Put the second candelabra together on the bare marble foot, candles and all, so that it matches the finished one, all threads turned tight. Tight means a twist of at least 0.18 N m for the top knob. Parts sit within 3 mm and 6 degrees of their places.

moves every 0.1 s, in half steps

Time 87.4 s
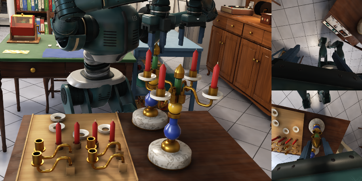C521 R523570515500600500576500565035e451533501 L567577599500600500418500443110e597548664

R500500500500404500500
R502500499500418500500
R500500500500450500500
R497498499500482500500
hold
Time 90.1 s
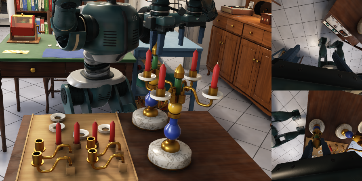C521 R522569516500600500548500412027e448522506 L567577599500600500417500443110e597548664

R499500498500606500500
R499500498501606502500
R499500498501606502500e496474519
R499500498502604499500
R499500498500602500500
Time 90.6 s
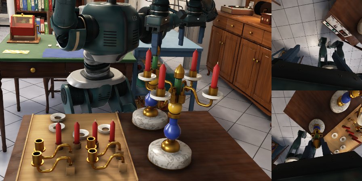C521 R522569516500600500454500411027e447515511 L567577599500600500418500443110e597548664

R499500498501604502500
R500500500501604502500e501472526
R500500500501604502500
R500500500500604500500
R500500500500604500500
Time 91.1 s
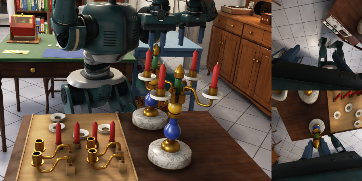C521 R522569515500600500401500488027e447508518 L567577599500600500418500443110e597548664

R500502500501604502500e506472533
R500502500500602500500e504480524
R500502500500602500500
R500502500501604502500e505486521
R500502500501596502500
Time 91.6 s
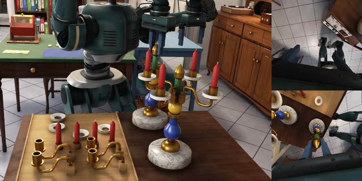C521 R522569515500600500434500576027e448503525 L567577599500600500418500443110e597548664

R500502500501582502500
R500502500501548502500
hold
hold
R500502500500500500510
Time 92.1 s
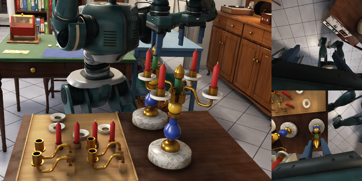C521 R522569515501600500468500595027e449500528 L567577599500600500418500443110e597548664

R500502500500500500508
hold
hold
R500498500501494502500
R500498500500464500500
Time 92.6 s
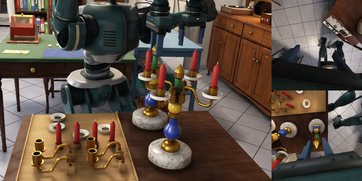C521 R522569515500600500467500594035e449501528 L567577599500600500418500443110e597548664

R502500499500428500500
R500500500500404500500
R500500500500394500500
R500500500500390500500
R499500498500390500500e495524472
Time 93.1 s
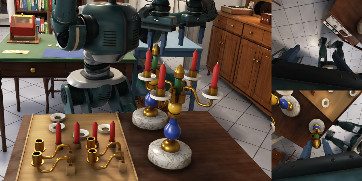C521 R522569516500600500407500536035e448507519 L567577599500600500418500443110e597548664

R499500498501390497500
R500500500499388498500
R500500500500388500500
R500500500500388500500
R500500500500390500500e501524480
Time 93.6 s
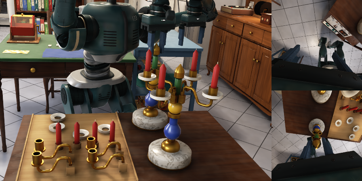C521 R522569515500600500422500438035e447515511 L567577599500600500418500443110e597548664

R500500500500390500500
R502500499499390498500
R500500500499388498500
R500500500500388500500e503522486
R500500500500390500500
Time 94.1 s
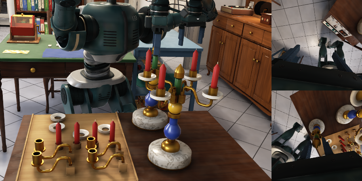C521 R522569515500600500514500401035e448521507 L567577599500600500418500443110e597548664

R500500500500388500500
R499500498500388500500
R499500498500388500500e505520489
R500500500500390500500
R501500502500390500500
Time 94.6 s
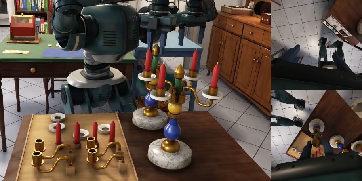C521 R522569515500600500592500462035e449528503 L567577599500600500418500443110e597547664

R500500500500388500500
R500500500499388498500e504518492
R500500500499388498500
R500500500500390500500e502504499
R500502500498392501500e501496502
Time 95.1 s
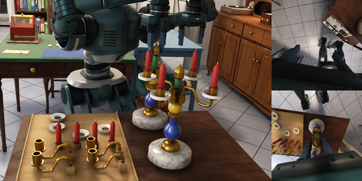C521 R522570515500600501580499560035e450532501 L567577599500600500418500443110e597548664

R500500500500398500500
R500500500500414500500
R500502500500448500500
R500502500500480500500
hold
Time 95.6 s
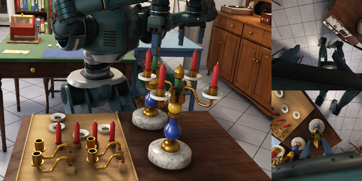C521 R522570515500600501529499596035e451535500 L567577599500600500418500443110e597547664

hold
R500500500500502500465
hold
hold
hold
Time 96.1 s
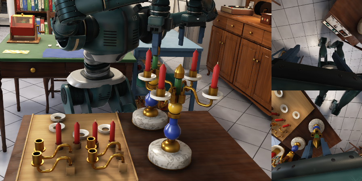C521 R522570516500600501530499595027e451535500 L567577599500600500418500443110e597547664

hold
hold
R498500497500536500500e493488505
R498500497500576500500
R498500497500598500500
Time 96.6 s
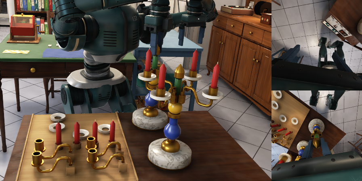C521 R522570516501600500561499579026e451533501 L567577599500600500418500443110e597548664

R498500497500608500500
R498500497501612502500e494476509
R498500497501612502500
R498500497501612502500
R498500497501614502500e494476512
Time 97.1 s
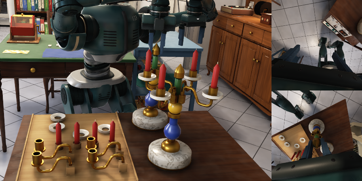C521 R522570516500600501599500488026e449527503 L567577599500600500418500443110e597547664

R499500498500614500500
R499500498500612500500
R499500498501612502500e496474515
R499500498501614502500
R499500498501614502500
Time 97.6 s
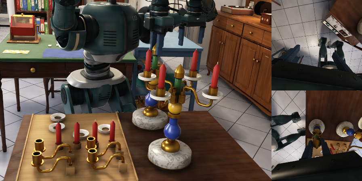C521 R522570516501600500540500408026e447521507 L567577599500600500418500443110e597547664

R499500498501612502500e499472520
R499500498501612502500
R499500498501614502500
R499500498501612502500
R499500498501610502500e501470526
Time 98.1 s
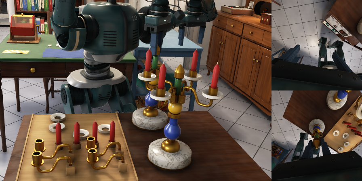C521 R522570516500600500441500419026e447514512 L567577599500600500418500443110e597547664

R499500498501610502500
R499502498501612502500
R499502498501612502500e503472532
R499502498501612502500
R499502498500612500500
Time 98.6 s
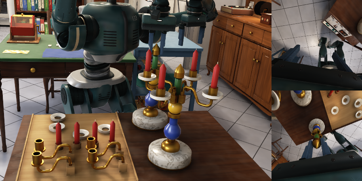C521 R522570516500600500401500510026e448506520 L567577599500600500418500443110e597548664

R499502498500612500500e503486518
R499502498501610502500e502498503
R499502498501610502500
R499502498501604502500
R499502498501588502500
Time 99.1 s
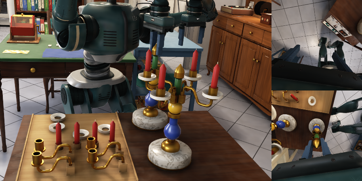C521 R522570515501600500454500589026e448502526 L567577599500600500418500443110e597548664

R499502498501552502500
R499502498501518502500
hold
hold
R499502498501498502510
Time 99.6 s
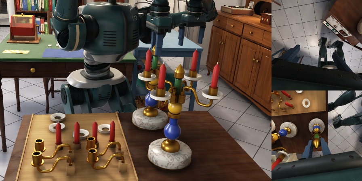C521 R522570515501600500468500595026e449500528 L567577599500600500418500443110e597548664

R499502498501498502508
hold
hold
R501498502500494500500
R501500502500464500500
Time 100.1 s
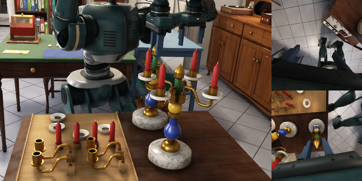C521 R522570515500600500463500593034e449501528 L567577599500600500418500443110e597548664

R500500500500428500500
R499500498500404500500
R499500498499394498500
R500500500499390498500
R500500500500388500500
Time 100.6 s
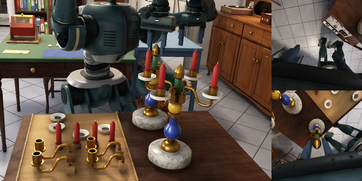C521 R522570515500600500403500526034e447507519 L567577599500600500418500443110e597548664

R500500500500388500500
R500500500500390500500
R500500500500390500500e499524477
R500500500499390498500
R500500500499388498500
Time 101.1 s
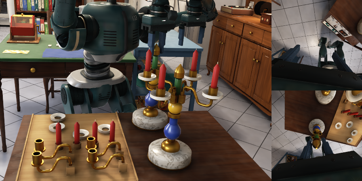C521 R522570515500600500429500430034e447515511 L567577599500600500418500443110e597547664

R500500500500390500500
R500500500500390500500e503524483
R500500500500390500500
R500500500500390500500
R500500500500388500500
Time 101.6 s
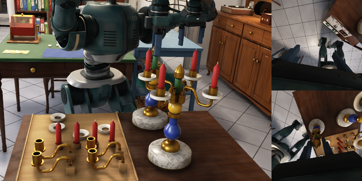C521 R522570515500600500524500403034e448522506 L567577599500600500418500443110e597548664

R499500498500388500500e504520488
R500500500500390500500
R500500500500390500500
R500500500500390500500
R500500500500390500500e504520492
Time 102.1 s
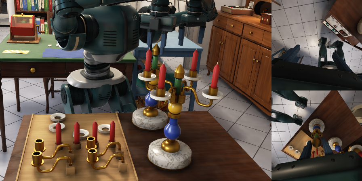C521 R522570515500600500596500472034e449529503 L567577599500600500418500443110e597547664

R500500500500390500500
R500500500500390500500
R500500500500390500500
R500500500499390498500e499502498
R500500500499390498500e497492502
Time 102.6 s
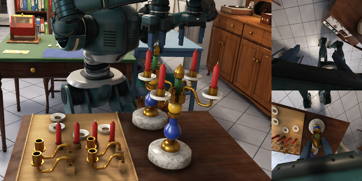C521 R522570515501600500573500568034e451533501 L567577599500600500418500443110e597548664

R500500500500398500500
R500500500500412500500
R502502499500448500500
R500502500500482500500
hold
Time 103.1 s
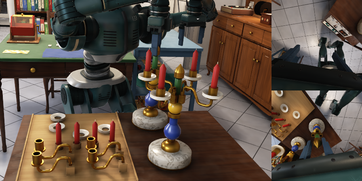C521 R522570515500600501529499596034e451535500 L567577599500600500418500443110e597548664

hold
R500500500498500501466
hold
hold
R499500496500502500500
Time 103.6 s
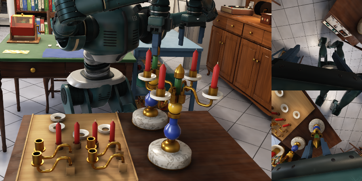C521 R522570516500600500529500596026e452535500 L567577599500600500418500443110e597548664

hold
hold
R499500496500538500500e495488503
R499500496500576500500
R499500496500598500500
R499500496502608499500
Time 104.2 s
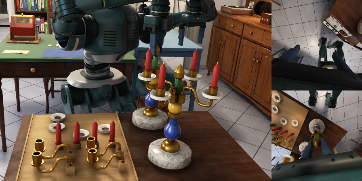C521 R522570516500600500568500573026e451532501 L567577599500600500418500443110e597547664

R499500496502614499500e491476508
R501500497500614500500
R499500496500614500500
R499500496500614500500e491476511
R499500496500614500500
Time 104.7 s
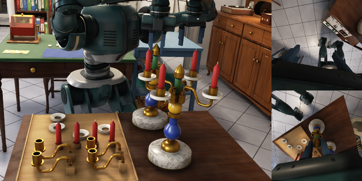C521 R522570516500600500598500479026e449526504 L567577599500600500418500443110e597547664

R499500496500614500500
R501500497500614500500e493474515
R499500498500612500500
R499500498501612502500
R499500498501612502500e496474519
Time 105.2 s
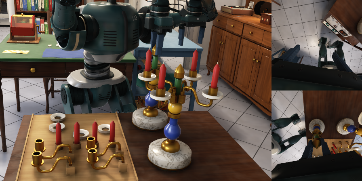C521 R522570516500600500531500405026e448520507 L567577599500600500418500443110e597547664

R499500498501614502500
R499500498501614502500
R499500498500614500500e499472523
R499502498500612500500
R499502498500610500500
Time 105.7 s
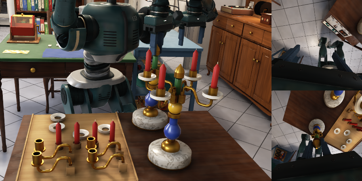C521 R522570516500600500433500426026e447513513 L567577599500600500418500443110e597548664

R499502498500610500500e500470529
R500502500500612500500
R500502500501612502500
R500502500501610502500
R500502500500610500500e503482522
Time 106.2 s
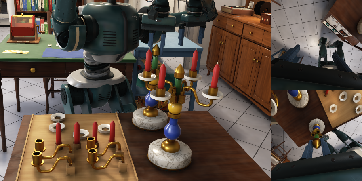C521 R522570515500600500402500520026e448505521 L567577599500600500417500443110e597548664

R500502500500612500500e501492509
R500502500501608502500e503494508
R500502500501600502500
R500502500501588502500
R500502500501552502500
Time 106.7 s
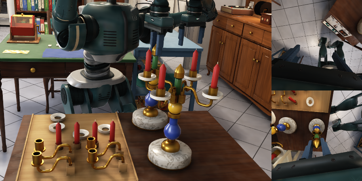C521 R522570515501600500461500592026e449502526 L567577599500600500418500443110e597548664

R500502500501518502500
hold
hold
R500502500501498502510
R500502500501498502508
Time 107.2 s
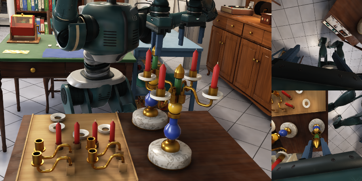C521 R522570515500600500468500595031e449501527 L567577599500600500418500443110e597548664

hold
hold
R500498500500494500500
R500500500500464500500
R500500500500430500500
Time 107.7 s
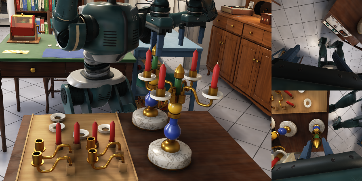C521 R522570515500600500457500591034e449502525 L567577599500600500418500443110e597548664

R499500498500406500500
R499498498501396497500
R500500500501392497500
R500500500500390500500
R502500499500390500500e500524476
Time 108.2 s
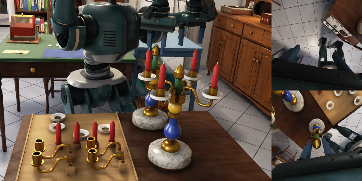C521 R522570515500600500402500517034e447510516 L567577599500600500418500443110e597548664

R502500499499392498500
R500500500499392498500
R500500500500392500500
R500500500500392500500
R500500500500390500500e502524482
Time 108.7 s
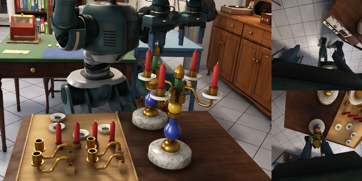C521 R522570515500600500433500426034e447517510 L567577599500600500418500443110e597547664

R500500500500390500500
R500500500499392498500
R499500498499392498500
R499500498500392500500e504520488
R500500500500390500500
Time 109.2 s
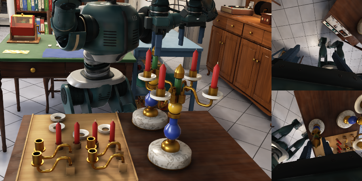C521 R522570515500600500528500404034e448523505 L567577599500600500418500443110e597547664

R501500502500390500500
R500500500500392500500
R500500500500392500500e504518492
R500500500499392498500
R500500500500392500500
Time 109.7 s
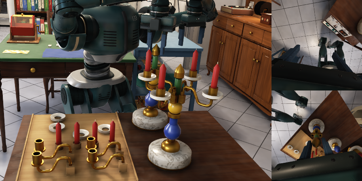C521 R522570515501600500597500474034e449529502 L567577599500600500418500443110e597548664

R499500498500392500500
R500500500500390500500
R500500500499390498500e505510497
R500500500497392499500e499492503
R500500500498400501500
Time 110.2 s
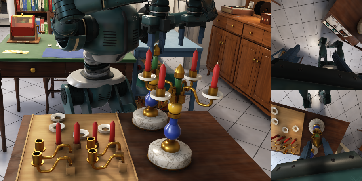C521 R522570515500600500573500568034e450533501 L567577599500600500418500443110e597547664

R500500500500414500500
R500502500500448500500
R500502500
R500502500500498500500
R500502500e497494502
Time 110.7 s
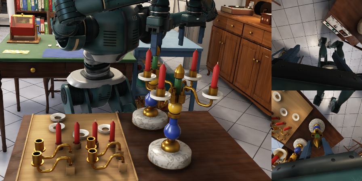C521 R522570515500600500539500592034e451535500 L567577599500600500418500443110e597547664

hold
R500498500500500500466
hold
hold
hold
